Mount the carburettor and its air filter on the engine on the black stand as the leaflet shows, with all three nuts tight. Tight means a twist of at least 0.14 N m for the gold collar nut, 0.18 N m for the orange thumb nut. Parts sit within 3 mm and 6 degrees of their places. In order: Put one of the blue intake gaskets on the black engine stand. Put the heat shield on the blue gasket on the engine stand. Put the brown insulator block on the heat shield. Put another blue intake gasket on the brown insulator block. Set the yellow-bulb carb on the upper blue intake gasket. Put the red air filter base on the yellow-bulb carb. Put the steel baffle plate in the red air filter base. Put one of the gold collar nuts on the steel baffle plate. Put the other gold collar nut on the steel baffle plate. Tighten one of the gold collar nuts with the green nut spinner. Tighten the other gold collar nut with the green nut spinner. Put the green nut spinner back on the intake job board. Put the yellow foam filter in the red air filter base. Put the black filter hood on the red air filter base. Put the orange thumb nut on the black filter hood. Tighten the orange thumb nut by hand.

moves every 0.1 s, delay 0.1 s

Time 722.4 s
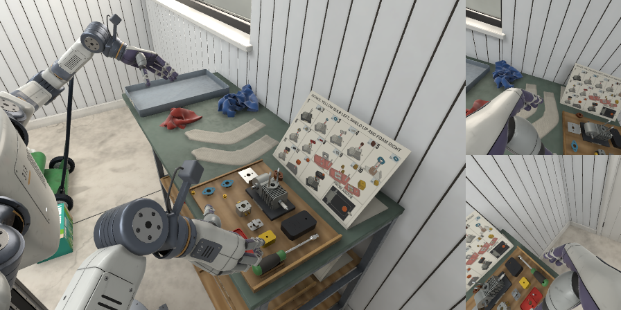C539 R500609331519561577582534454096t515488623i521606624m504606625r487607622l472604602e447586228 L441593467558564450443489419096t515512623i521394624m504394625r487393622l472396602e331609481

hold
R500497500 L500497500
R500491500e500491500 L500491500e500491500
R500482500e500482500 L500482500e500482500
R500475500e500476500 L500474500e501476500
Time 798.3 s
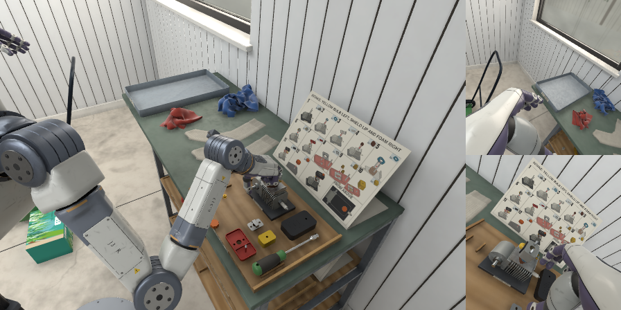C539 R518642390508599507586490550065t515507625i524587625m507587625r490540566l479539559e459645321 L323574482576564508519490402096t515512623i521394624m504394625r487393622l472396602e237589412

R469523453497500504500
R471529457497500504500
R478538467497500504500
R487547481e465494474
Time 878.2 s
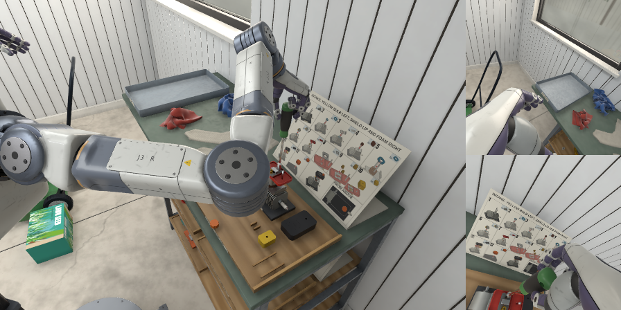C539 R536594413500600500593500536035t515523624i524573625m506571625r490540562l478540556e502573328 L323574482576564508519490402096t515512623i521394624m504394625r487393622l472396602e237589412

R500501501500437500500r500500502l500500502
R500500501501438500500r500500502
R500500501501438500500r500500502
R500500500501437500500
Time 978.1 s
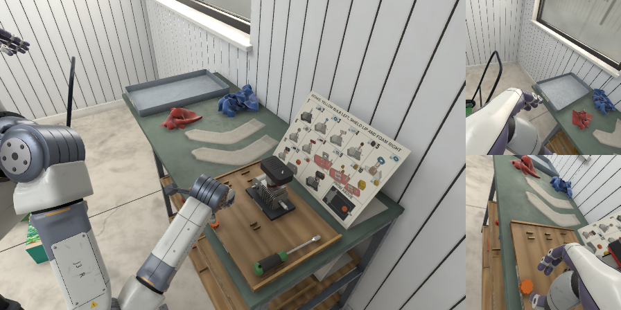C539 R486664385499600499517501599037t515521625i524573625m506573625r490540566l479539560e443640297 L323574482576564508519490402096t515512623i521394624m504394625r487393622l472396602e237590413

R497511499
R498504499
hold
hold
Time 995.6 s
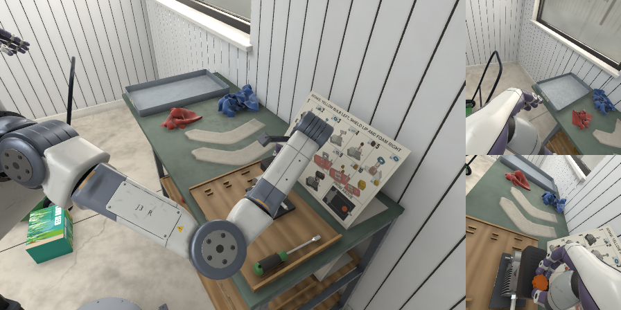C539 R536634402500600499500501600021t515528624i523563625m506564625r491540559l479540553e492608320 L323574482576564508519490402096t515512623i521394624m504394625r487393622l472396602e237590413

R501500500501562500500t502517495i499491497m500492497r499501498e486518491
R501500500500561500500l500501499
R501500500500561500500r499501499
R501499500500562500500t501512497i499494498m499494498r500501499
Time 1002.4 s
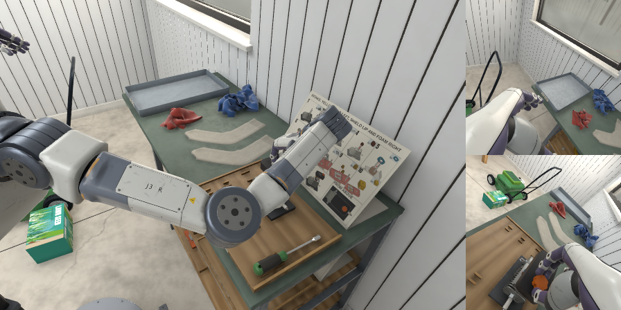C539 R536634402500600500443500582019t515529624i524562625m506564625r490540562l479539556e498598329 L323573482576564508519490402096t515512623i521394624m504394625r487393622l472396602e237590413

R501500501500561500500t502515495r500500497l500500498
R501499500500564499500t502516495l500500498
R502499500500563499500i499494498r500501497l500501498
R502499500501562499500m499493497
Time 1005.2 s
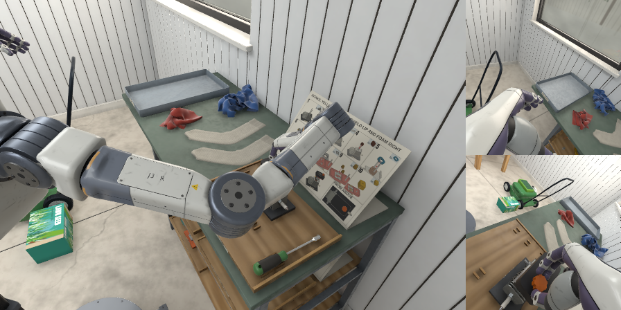C539 R536634402500600500427500569024t515526624i523565625m506564625r490540566l479539560e500593332 L323574482576564508519490402096t515512623i521394624m504394625r487393622l472396602e237589413

R500501500500493500500t500507499i500499499m500498499r500500499l500500499
Rt500509498i500498499m500498498r500500497l501500497
Ri500497499m500496498
R499500500t500509498i499496499m500495498r500500497l501501497
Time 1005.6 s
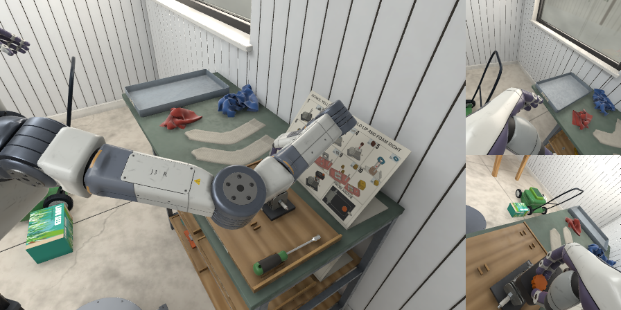C539 R537634402500600500419500558022t515527624i524564625m506564625r490540565l479539558e501593336 L323574482576564508519490402096t515512623i521394624m504394625r487393622l472396602e237589413

Rt501510498i499495499m500494498r500500497l501500497
Rt501513497i499495499m500494498l500500498
R500500500500501500500t501514496m500494498r500500497l500500498
R500500500500510500500t501515496i500495498l500500498e497507491
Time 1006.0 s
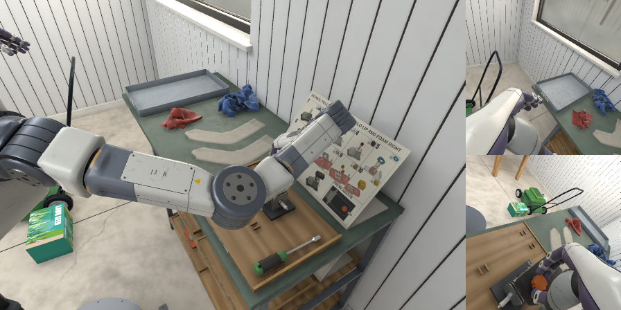C539 R536634402500600500419500558021t515527624i523563625m506563625r490540561l479539555e501593336 L323574482576564508519489402096t515512623i521394624m504394625r487393622l472396602e237589412

R499500500500522500500t501514497r500501497l500501498e495512480
R499500500500530500500t500512497i499495499l500501498
R500500500500532500500t501512497i499497499r500501498
R500500501500541500500t502514496i499496499r500501499l500501499
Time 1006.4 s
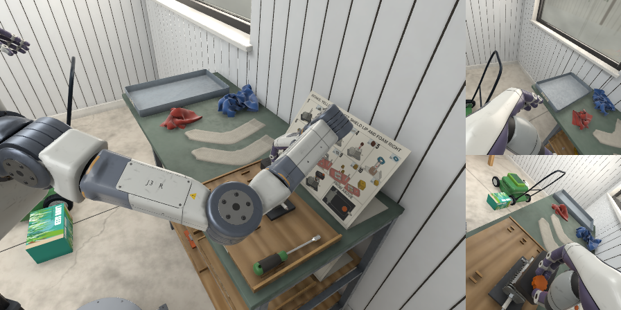C539 R536634402500600500439500579020t514528624i524562625m506563625r490541558l479540552e499597330 L323574482576564508519490402096t515512623i521394624m504394625r487393622l472396602e237590413

R500501501500553500500t502512497i499497499
R501500500500561500500t502512497r499501499l500501499
R501500500501562500500t503514497i499496499m499493498r499501499
R501500500500560500500t503515496i499494498m499491497r500501499e481526487
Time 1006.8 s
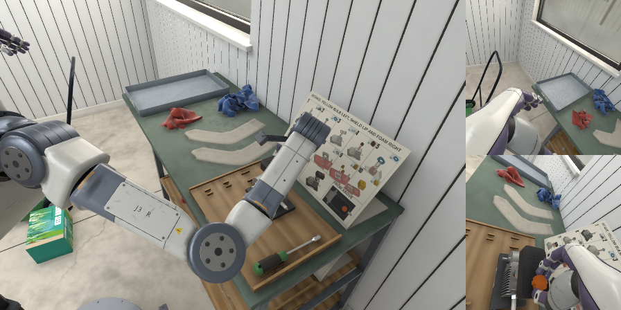C539 R537634402500600499505501600020t515528624i523563625m506564625r490542556l478541551e492608318 L323574482576564508519490402096t515512623i521394624m504394625r487393622l472396602e237590412

R501500500500560500500t502516496i499493498
R501500500500561500500r500501500
R501500500500562499500t501515495
R501500499500563500500t500510497i499495499m500494498
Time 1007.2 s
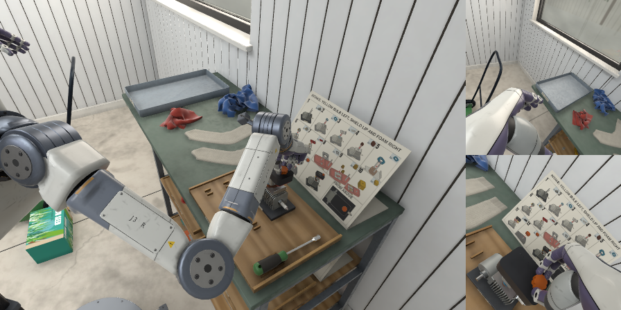C539 R536634402499600500576501565019t516529624i524563625m506564625r490543556l478541551e487616315 L323574482576564508519489402096t515512623i521394624m504394625r487393622l472396602e237590413

R501500499500565500500t500502500i500499500m500498500
R501500499500560500500t500498500i500501500m500501500r500499500
R501500499499543499500t500497500i500503500m500504500
R501500499499515500500t500496500i500505500m500505500
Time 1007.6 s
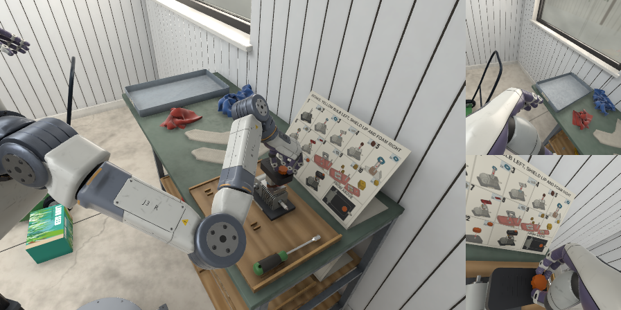C539 R537634402500600501599500488023t516527625i524565625m506565626r490542556l478541551e492613326 L323574482576564508519489402096t515512623i521394624m504394625r487393622l472396602e237590413

R500500499500479500500
R500500500500451501500i500502500r500500502l500499501
R499500499500437500500r500500504l500499503
R500499500500435500500r500499503l501498506
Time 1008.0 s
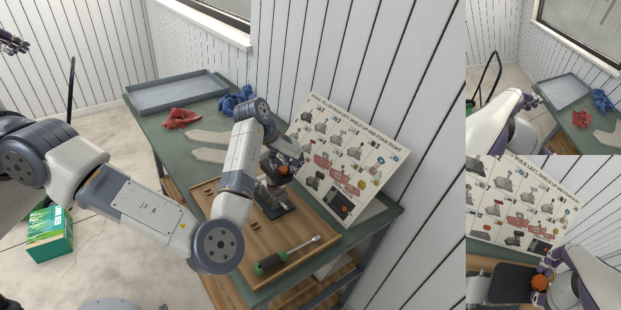C539 R537634402499600500598501520031t516524625i524569625m506569626r490542557l478541551e491613324 L323574482576564508519489402096t515512623i521394624m504394625r487393622l472396602e237590413

R500500500501436499500i500501500r500499506
R501499501501437500500t499500500l500500502
R500500501502439500500r500499505l500500502
R500499501502439500500r500500502
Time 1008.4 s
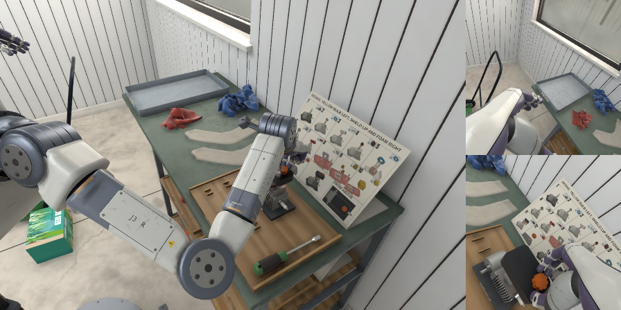C539 R536634402499600498558502581031t515523625i524570625m506569626r490541563l478539557e487614315 L323574482576564508519489402096t515512623i521394624m504394625r487393622l472396602e237590412

R500499500502437500500r500500502
R500499500501436500500t500505500i500496500m501495499l501500502
R500498501501445500500t500506500i500495500m501494499
R500499501501457500500t500506500i500495500m500494500
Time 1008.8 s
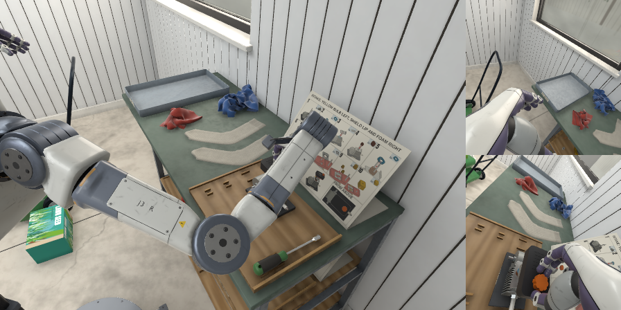C539 R536634402500600499468501595027t515526625i524568625m506567625r490540566l479539559e494606320 L323574482576564508519490402096t515512623i521394624m504394625r487393622l472396602e237590413

R500499500501466501500t500501500i500495500m499500500
R500499500500469501500t500506498i500498499m500499499r500500499
R501499500500474500500t499513496i499497498m500496497r500500497l500500498
R501499500500480500500t500518494i499495498m500492497
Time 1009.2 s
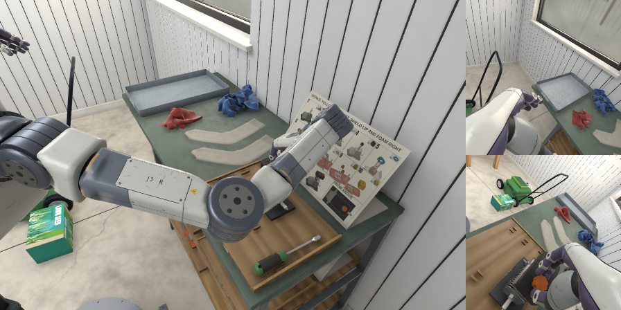C539 R536634402500600500429500570021t517528624i524563625m506565625r490540566l479539559e500594330 L323574482576564508519490402096t515512623i521394624m504394625r487393622l472396602e237590413

R500500501500495500500t500516495r500500497l501500497e499506507
R499499502500514500500i499494498r500500497e495513490
R499500501500527500500t498515496r500500497l501501498
R500499501500532500500r500500497l500500498
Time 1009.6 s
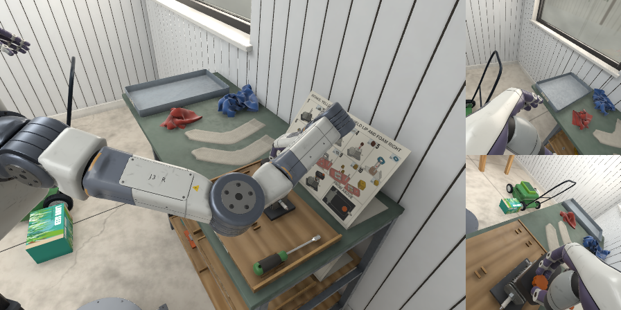C539 R536634402500600500429500570019t517530624i523562624m506564625r490540562l479539556e500595333 L323574482576564508519489402096t515512623i521394624m504394625r487393622l472396602e237590413

R500499502500540499500i499495499r500500497l500500498
R501500502500552499500t500510497i500498500m500494498l500500498
R501500501501561499500t500512497r500501497l500501498
R502499500501562500500t500514496i499497499l500501498
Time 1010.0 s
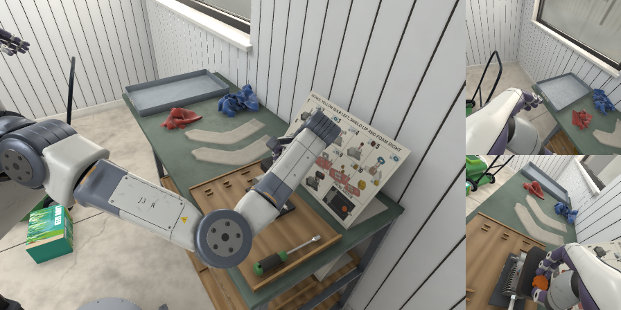C539 R536634402500600499480501598019t516529624i524562625m506564625r491540559l479540553e495604322 L323574482576564508519490402096t515512623i521394624m504394625r487393622l472396602e237589412

R502499500501561500500t500516495i499495498m499492497e481524484
R502500500500560500500r499501499l500501499e486521495
R502500500500560500500
R502500499500562500500r499501499l500501499
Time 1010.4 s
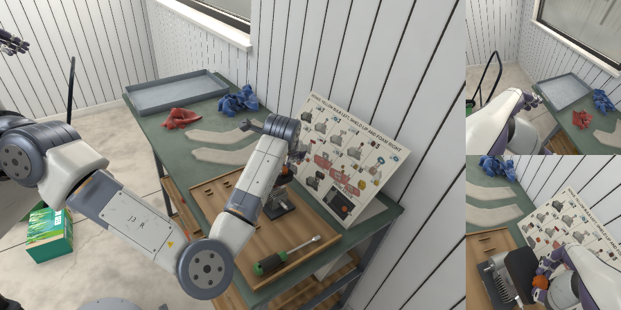C539 R536634402499600500558500582019t516530624i524563624m506565625r490542557l478541552e487615315 L323574482576564508519489402096t515512623i521394624m504394625r487393622l472396602e237589412

R502499499500563500500t500511497i499496499m500493497
R502499498499565500500t500504499i500498500m500498499
R502499498499562500500t500499500i500501500m500501500r500500501l500499501
R502499498499547499500t499497500i500503500m500503500
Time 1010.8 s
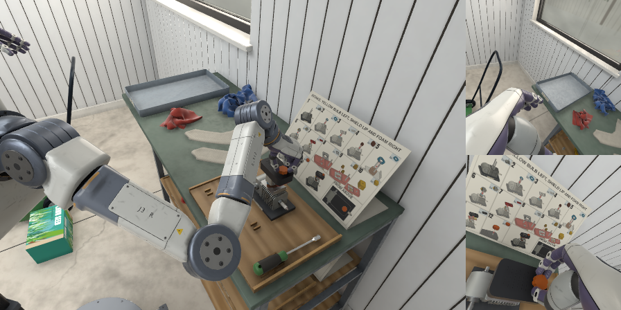C539 R536634402499600500599501510020t517529624i524563625m506565625r490542556l478542551e489615322 L323574482576564508519489402096t515512623i521394624m504394625r487393622l472396602e237589412

Rt499497500i500504500m500504500
R500500499500486500500
R499501499500456501500i500501500
R499501499500438500500
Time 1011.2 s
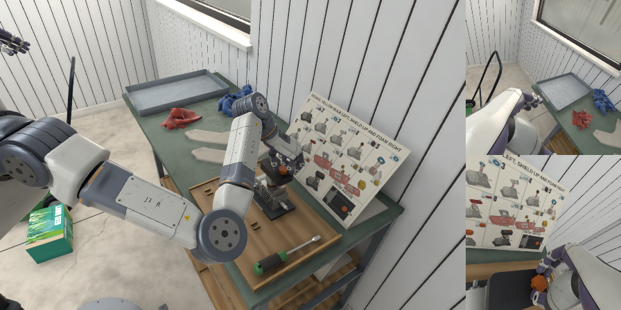C539 R537634402500600500600500496028t516525624i524567625m506569625r490542557l478541552e492613329 L323574482576564508519489402096t515512623i521394624m504394625r487393622l472396602e237589412

R500499499500434500500t500499500r500499501
R500499500501435500500i500501500r500500502l501500502
R500499501501437500500r500500503l500500503
R500500501502439500500r500500503
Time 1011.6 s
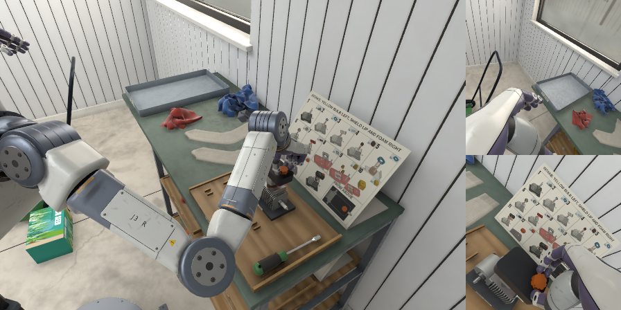C539 R537634402499600499569502573029t516525624i524568625m506569625r490541558l478541553e487615316 L323574482576564508519490402096t515512623i521394624m504394625r487393622l472396602e237589412

R500499501502440500500i500501500r500500503
R500499501502438500500t499499500r500500503l500500502
R500499501501435500500t499501500i500501501m500499500r500499505l501498504
R500499501501442500500t499505500i500497501m500495500l501498504
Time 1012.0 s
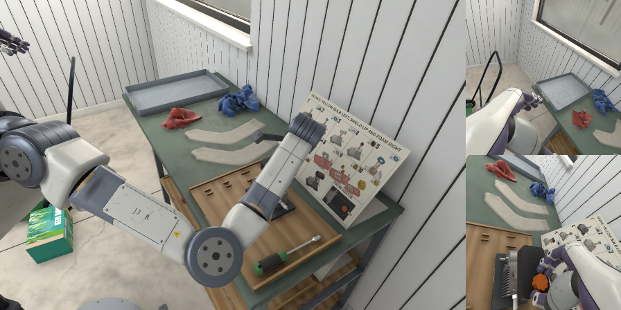C539 R536634402500600499504501600029t516525624i524569625m506569625r490541562l478541555e491610318 L323574482576564508519490402096t515512623i521394624m504394625r487393622l472396602e237589412

R500499500501455500500i500496500l501499503
R500499500501465501500t500502500i500494500m500495500
R500499500501468501500t500502500i500498500m500499500
R500499500501473500500t500509498i499497499m500497499r500500499l500500499
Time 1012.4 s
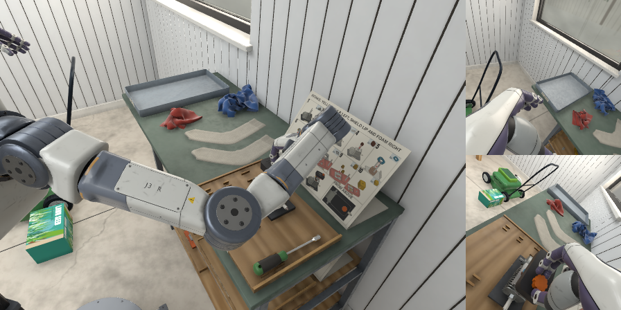C539 R536634402500600500437500578023t516527625i524564626m506565626r490540566l479539560e498597327 L323574482576564508519490402096t515512623i521394624m504394625r487393622l472396602e237589413

R500500500500479500500t500515496i499495498m500495497r500500497l501500497
R500500500500487500500t500516495i499494498m500493497
R500499501500493500500t500516495i499494498r500500497l501501497
Rr500500497
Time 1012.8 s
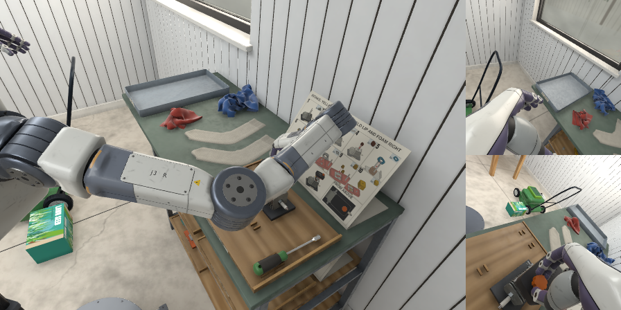C539 R537634402500600501420499559019t517530624i524563625m506564625r490540563l479539557e501593335 L324574482576564508519490402096t515512623i521394624m504394625r487393622l472396602e237589412

R499499501l500500498
Rt499514495r500500497l500500498
Rt498513496l500500498
R499499501500502500500t498515495r500501497l500501498
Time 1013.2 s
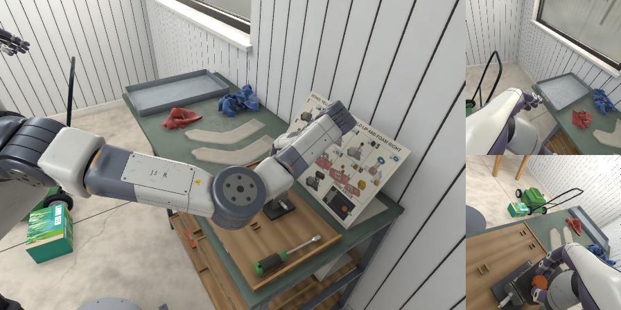C539 R537634402500600500419500558019t517530624i523563625m506564625r490540560l479540554e501593336 L323574482576564508519490402096t515512623i521394624m504394625r487393622l472396602e237589412

R499500501500511500500l500501498e497506489
R499500501500523500500r500501498l500501498e495512480
R499500501500530500500r500501498
R500500501500533500500
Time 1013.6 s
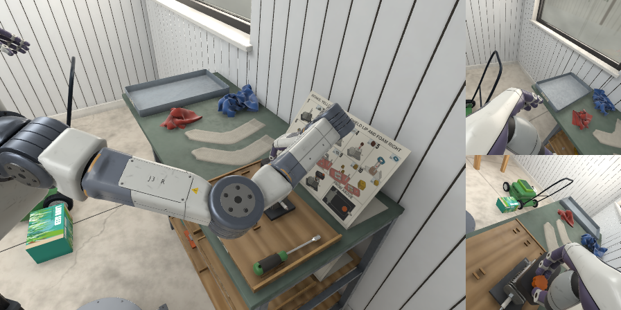C539 R536634402500600500431500573019t515529624i523562624m506564625r490541557l478541552e500596332 L323574482576564508519490402096t515512623i521394624m504394625r487393622l472396602e237590413

R500500502500543500500
R501500501500556500500t501515496r500502499l500501500
R501499500500563500500
R502499500500562499500
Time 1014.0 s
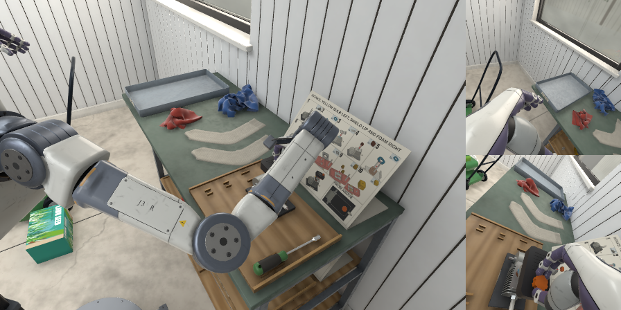C539 R536634402500600500476500597019t515529624i523562624m506564625r490542556l478541551e494606321 L323574482576564508519490402096t515512623i521394624m504394625r487393622l472396602e237589412

R502500500500561499500e481527489
R502500500501559499500e486526502
R502500500501561500500
R502500499500563500500
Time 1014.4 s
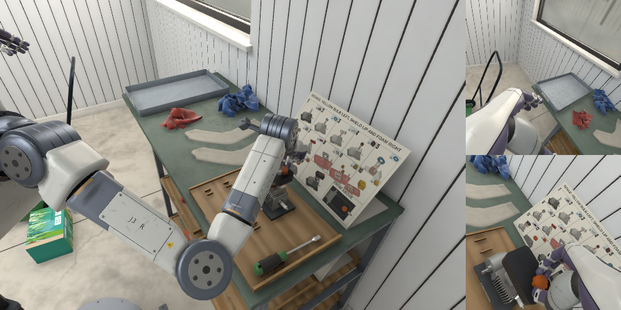C539 R536634402500600500555500584019t515530624i524563625m506565625r490543556l478542551e486617316 L323574482576564508519490402096t515512623i521394624m504394625r487393622l472396602e237590412

R502500499499566500500t500508498i500497499m500495498
R502500498499567500500t500501500i500499500m500499500
R501499498500557500500t500498500i500502500m500502500
R501499498500538499500t500496500i500504500m500504500
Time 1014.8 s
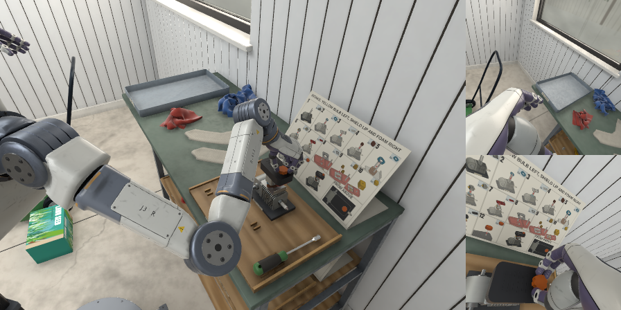C539 R537634402499600500599501512020t516529624i524563625m507565625r490543556l478542551e489616325 L323574482576564508519489402096t515512623i521394624m504394625r487393622l472396602e237590413

R500500498500508500500i500504500m500504500
R500500499499473500500
R499501500500447501500t500499500
R499500500500435500500i500501500r500499502l500500503
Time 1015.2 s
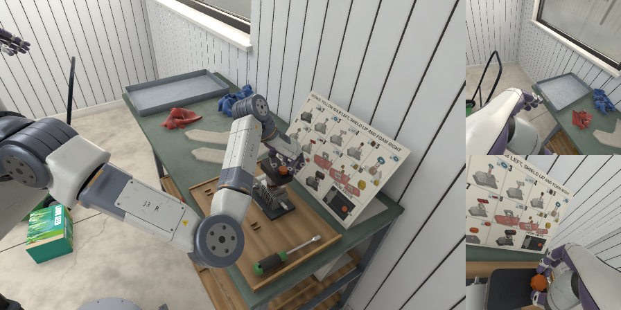C539 R537634402500600500600500503028t516525624i524567625m507569625r490543556l478542551e491616328 L323574482576564508519489402096t515512623i521394624m504394625r487393622l472396602e237590413

R500499500501433500500i500502500r500498506l501498505
R501499500501435499500r500498504l501497506
R501499501501436500500r500498506l500499503
R500500501501437500500r500499505l500500502
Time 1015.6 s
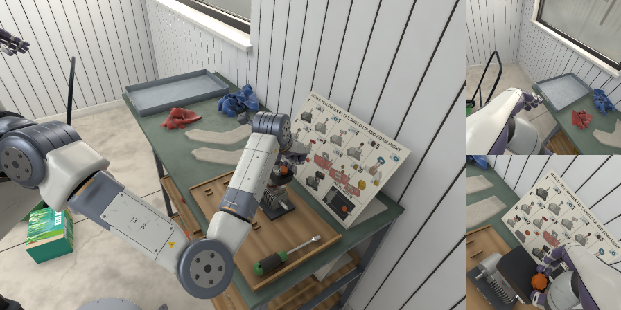C539 R537634402499600499569501572030t515524624i524569625m507570625r490541560l478540556e486617317 L323574482576564508519490402096t515512623i521394624m504394625r487393622l472396602e237590413

R500499501502436500500l500500502
R500499501502434500500
R500499501502437500500t500505500i500497501m500495500r500500501l501499502
R500499501501448500500
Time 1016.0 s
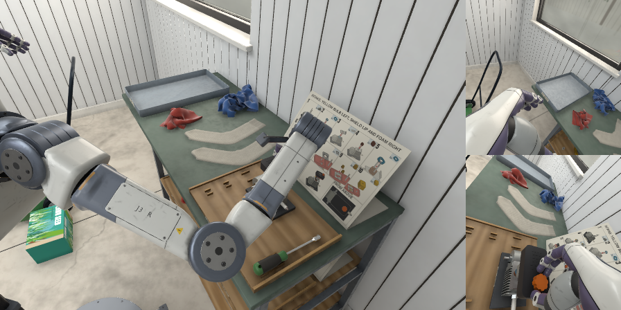C539 R536634402500600499480501598030t515525624i524569625m507569625r490540565l478540559e492609320 L323574482576564508519490402096t515512623i521394624m504394625r487393622l472396602e237590413

R500499500501458501500i500495500m500495500
R500499500500464501500t499501500
R500499500500470500500t499507498i499496499m500497499r500500499l500500499
R500499500500477500500t500514496i499495498m499494497r500500497l500500497
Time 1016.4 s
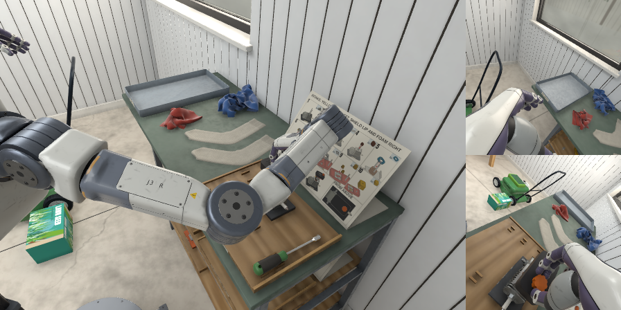C539 R536634402500600500434500576023t516527625i524565625m507565626r490540566l479539560e499597330 L323574482576564508519490402096t515512623i521394624m504394625r487393622l472396602e237590413

R500500500500492500500t500515496i499495498l501500497e500503510
R499500501500512500500t500515495i499495498m500493497r500500497e495513492
R499500501500528500500t499515495i499494498m500493497r500500497l501501497
R499499500500536500500
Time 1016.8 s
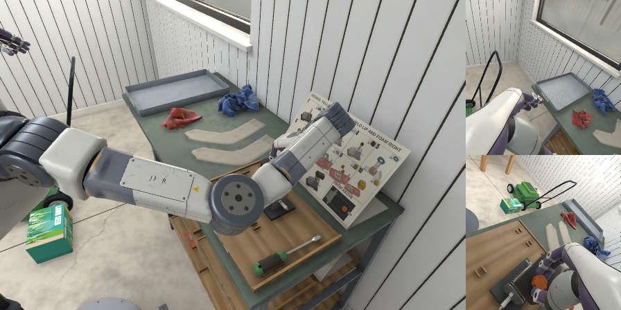C539 R537634402500600500425500566019t517529624i524563624m506564625r490540563l479539557e500596334 L324574482576564508519489402096t515512623i521394624m504394625r487393622l472396602e237590413

R500499501500544500500i499495499r500500497l500500498
R500499501500556500500t500513497i499496500m500494498r499500497l500500498
R501499501500563499500t501515496i499496499m500493497l500500498e474538471
R501499500501565499500r500501498l500501498
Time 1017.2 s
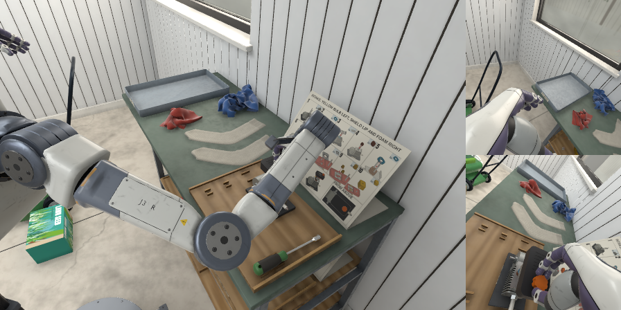C539 R536634402499600499484501599019t515529624i523562625m506564625r490540559l479540553e494606322 L323574482576564508519490402096t515512623i521394624m504394625r487393622l472396602e237590412

R501499500501563499500i499495498
R501499500501562500500r500501499l500501499
R501500500500563500500
R502499499500563500500m499492497r499501499l500501499
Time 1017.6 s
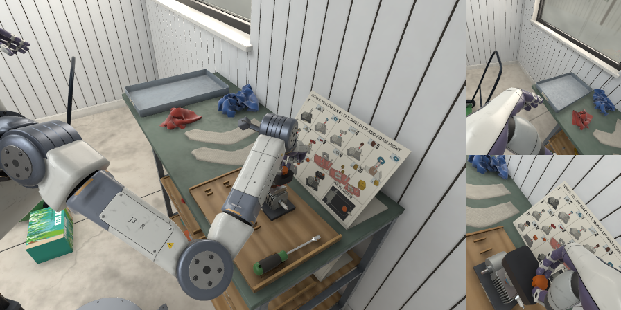C539 R536634402499600500564500577019t516530624i523563625m507565625r490541557l479541552e486616316 L323574482576564508519489402096t515512623i521394624m504394625r487393622l472396602e237590412

R502499499500564500500t500508498i500497499m500495498r500501500
R501499499500565500500t500501500i500499500m500499500r500500501l500499500
R501499498499557499500t500498500i500502500m500502500r500499501l500499501
R501499498499538499500t500496500i500504500m500504500
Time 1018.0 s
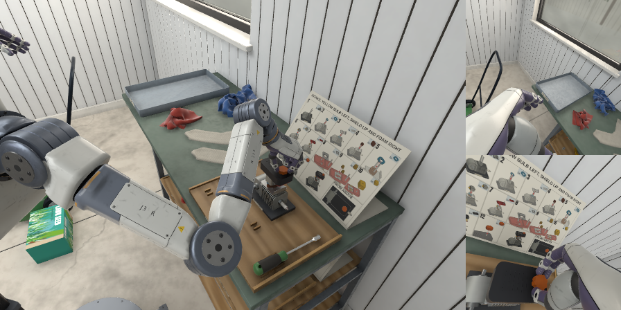C539 R537634402499600501599501512020t516529624i524563625m507565625r490542557l478541551e490615324 L323574482576564508519489402096t515512623i521394624m504394625r487393622l472396602e237590413

R501500499499509500500
R500500500500473501500
R499500500500447501500
R499500499500435500500t500499500i500501500r500500502l501499502
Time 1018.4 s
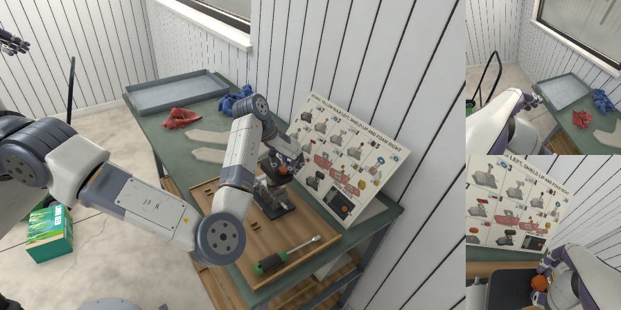C539 R537634402499600500600501503028t516525624i524567625m507569625r490541558l478540552e491614328 L323574482576564508519489402096t515512623i521394624m504394625r487393622l472396602e237590413

R500500499501435500500t499499500i500502500r500500504l501499504
R500500500501437500500l500499503
R500500501501438500500m500501500l500500502
R500499501502439499500r500500502l500500502
